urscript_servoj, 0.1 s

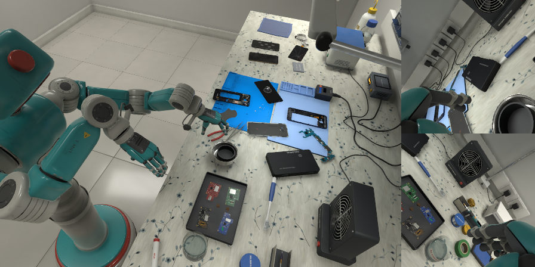R joints 118 11 -68 78 68 -103 60, 415 1 258, 0 0 -100, 100 0 0, 63, tips 10 -8 81, 14 69 82, 3 70 83, -8 70 80, -19 69 68. L joints 72 35 -27 79 28 -85 27, 505 249 135, 16 5 -99, -95 -26 -17, 62, tips 10 5 82, 16 -67 83, 4 -67 83, -7 -26 41, -15 -26 37. Torso joints 229. Camera 613 -280 740, -18 63 -75, 94 32 4
servoj([2.0513, 0.1991, -1.1860, 1.3622, 1.1865, -1.8012, 1.0558]) # right
rq_move(0) # right
set_thumb([0.010, -0.008, 0.081]) # right
set_index([0.014, 0.069, 0.082]) # right
set_middle([0.003, 0.070, 0.083]) # right
set_ring([-0.008, 0.070, 0.080]) # right
set_little([-0.019, 0.069, 0.068]) # right
servoj([1.2499, 0.6104, -0.4712, 1.3843, 0.4896, -1.4884, 0.4670]) # left
rq_move(5) # left
set_thumb([0.010, 0.005, 0.082]) # left
set_index([0.016, -0.067, 0.083]) # left
set_middle([0.004, -0.067, 0.083]) # left
set_ring([-0.007, -0.026, 0.041]) # left
set_little([-0.015, -0.026, 0.037]) # left
set_torso([0.229])

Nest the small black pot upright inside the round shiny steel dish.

servoj([2.0498, 0.1998, -1.1867, 1.3616, 1.1857, -1.7995, 1.0548]) # right
servoj([1.2440, 0.6388, -0.4720, 1.4685, 0.5131, -1.5496, 0.5001]) # left
rq_move(1) # left
set_thumb([0.010, 0.006, 0.082]) # left
set_ring([-0.007, -0.026, 0.044]) # left
set_little([-0.014, -0.026, 0.040]) # left
